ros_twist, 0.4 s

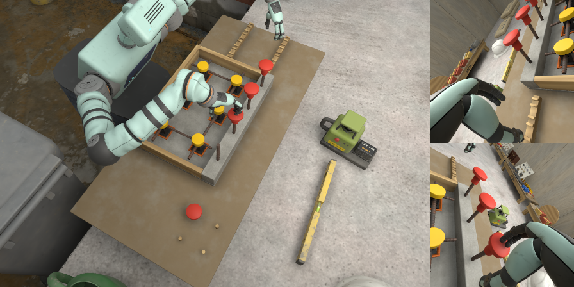R 607 -98 401, 2 0 -100, 76 65 2, 62, tips 13 3 105, 18 77 105, 3 78 104. L 585 347 364, 0 0 -100, -82 57 0, 54, tips 13 -6 104, 17 -73 105, 4 -73 105. Base. Camera 843 -592 1217, -22 41 -88, 88 48 0

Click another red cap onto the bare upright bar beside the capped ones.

right_twist: {linear: {x: 0.001, y: 0.001, z: -0.013}, angular: {x: 0.00, y: 0.00, z: 0.00}}
right_gripper: {position: 0.060}
right_thumb: {thumb_x: 0.000, thumb_y: 0.000, thumb_z: 0.000}
right_index: {index_x: 0.000, index_y: -0.003, index_z: 0.000}
right_middle: {middle_x: -0.001, middle_y: -0.002, middle_z: -0.001}
left_twist: {linear: {x: 0.001, y: 0.000, z: -0.001}, angular: {x: 0.00, y: 0.00, z: 0.00}}
left_gripper: {position: 0.054}
left_thumb: {thumb_x: 0.000, thumb_y: 0.000, thumb_z: 0.000}
left_index: {index_x: 0.000, index_y: 0.000, index_z: 0.000}
left_middle: {middle_x: 0.000, middle_y: 0.000, middle_z: 0.000}
cmd_vel: {linear: {x: 0.000, y: 0.000}, angular: {z: 0.000}}
